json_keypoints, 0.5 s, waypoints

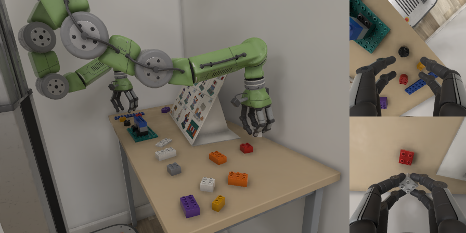R 619 -242 61, 11 1 -99, -8 100 0, 7, tips 19 -11 145, 18 12 146, -18 11 145, -18 -10 145. L 277 274 76, 0 0 -100, -69 72 0, 50, tips 19 33 146, 18 -33 146, -18 -33 146, -18 33 146. Base. Camera 113 -812 363, 34 89 -31, 92 -38 -8
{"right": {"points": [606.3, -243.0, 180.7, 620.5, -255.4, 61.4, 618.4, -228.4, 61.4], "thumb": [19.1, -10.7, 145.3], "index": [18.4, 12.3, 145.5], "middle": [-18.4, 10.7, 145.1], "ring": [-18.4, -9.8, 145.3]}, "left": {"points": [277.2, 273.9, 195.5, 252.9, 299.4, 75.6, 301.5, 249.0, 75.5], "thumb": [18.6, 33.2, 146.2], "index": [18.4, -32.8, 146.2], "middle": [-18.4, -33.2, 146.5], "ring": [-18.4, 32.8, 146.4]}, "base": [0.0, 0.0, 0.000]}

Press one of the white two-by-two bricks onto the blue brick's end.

{"right": {"points": [494.1, -219.0, 222.7, 508.8, -223.3, 103.3, 501.5, -204.7, 103.4], "thumb": [18.5, 5.9, 137.1], "index": [18.4, -13.4, 132.0], "middle": [-18.4, -13.3, 132.1], "ring": [-18.4, 15.1, 131.4]}, "left": {"points": [276.5, 273.9, 195.8, 252.3, 299.5, 75.8, 301.1, 248.8, 75.8], "thumb": [18.3, 33.6, 146.9], "index": [18.4, -32.7, 146.2], "middle": [-18.4, -33.9, 146.9], "ring": [-18.4, 32.7, 146.1]}, "base": [0.1, 0.0, 0.000]}
